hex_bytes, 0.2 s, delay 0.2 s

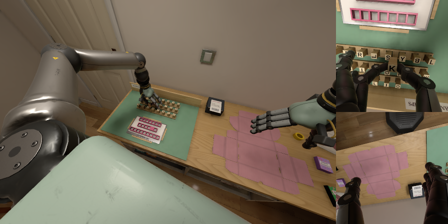R 367 336 163, 0 100 0, -88 0 47, 126, tips 0 -75 145, 23 74 147, 0 74 147, -23 74 147. L -130 599 536, 7 100 -2, -94 7 33, 13, tips 0 17 145, 23 -79 144, 0 -13 147, -23 -79 144. Base. Head 28 53. Camera 712, 0 80 60, 100 0 0

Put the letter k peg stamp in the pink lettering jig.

7FF7FB8028008008000008008008008008008008008008008008008009A670283B7E38147F2FFA800800800800800800800800800800800800800800800800800
